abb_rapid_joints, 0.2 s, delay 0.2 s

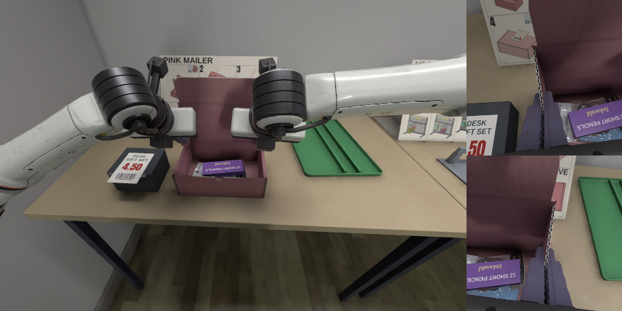R joints 109 24 -100 111 -119 84 97, 556 -73 139, 69 -7 -72, -12 -99 -2, 2. L joints 72 33 -59 116 -138 100 65, 565 135 139, 70 0 -72, 1 -100 2, 2. Torso joints 225. Base. Head 0 40. Camera 155 0 424, 77 0 -64, 0 -100 0
T_ROB_R: MoveAbsJ [109.1,24.1,-100.2,110.7,-118.8,83.8,96.9], vmax, fine, tool0;
T_ROB_R: g_MoveTo 2.1;
T_ROB_L: MoveAbsJ [72.2,33.3,-58.7,116.3,-138.3,99.9,65.1], vmax, fine, tool0;
T_ROB_L: g_MoveTo 2.1;
Set_torso [224.9];
Set_base [0.0,0.0,0.0];
Set_head [-0.1,40.1];

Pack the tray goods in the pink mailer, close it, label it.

T_ROB_R: MoveAbsJ [106.1,22.1,-108.0,121.3,-139.1,89.5,112.8], vmax, fine, tool0;
T_ROB_R: g_MoveTo 0.0;
T_ROB_L: MoveAbsJ [64.8,38.9,-65.8,128.2,-158.3,93.2,73.1], vmax, fine, tool0;
T_ROB_L: g_MoveTo 0.5;
Set_torso [225.8];
Set_base [-0.1,0.0,0.0];
